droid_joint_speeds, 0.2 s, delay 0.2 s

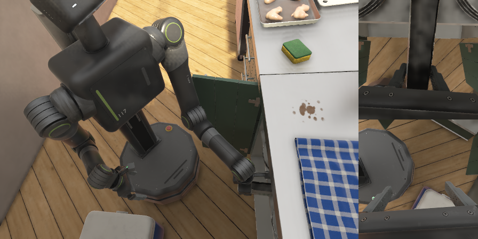R joints -28 3 141 24 -105 111, 231 -197 116, 14 32 -94, 95 -31 4, 110. L joints 26 -11 68 -15 -87 45, 560 117 20, 13 9 -99, 56 -83 0, 47. Torso joints 528. Camera 641 -169 959, -49 31 -82, 71 69 -16

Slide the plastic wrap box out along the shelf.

[0.00, 0.00, 0.00, 0.00, 0.00, 0.00, 0.00, 0.03, 0.03, -0.04, 0.03, 0.01, 0.00, 0.45, 0.000]
